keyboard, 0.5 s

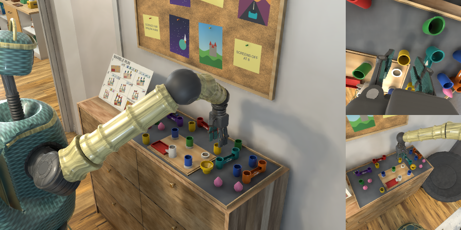R 190 941 1409, 0 100 -1, 61 0 -79, 55. Base. Camera 1026, -1 49 87, 100 3 0

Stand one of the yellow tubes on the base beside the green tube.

> d1 f29 s1
